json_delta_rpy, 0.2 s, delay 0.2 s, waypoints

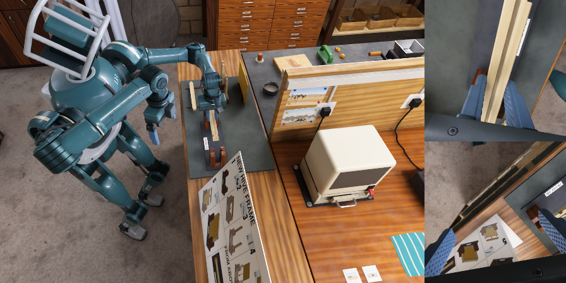R 388 -80 334, 0 0 -100, 0 100 0, 110. L 457 190 132, 0 1 -100, -88 -47 -1, 24. Base. Camera 745 -588 1045, -21 57 -79, 94 35 0

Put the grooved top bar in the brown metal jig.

{"right": {"position": {"x": -0.6, "y": -0.3, "z": 0.0}}, "left": {"position": {"x": 28.2, "y": -47.1, "z": -8.0}, "rotation": {"roll": -1.0, "pitch": 0.1, "yaw": -0.5}, "grip": 0.00}, "base": {"forward": 0.6, "left": -0.2, "turn_left": 0.0}}
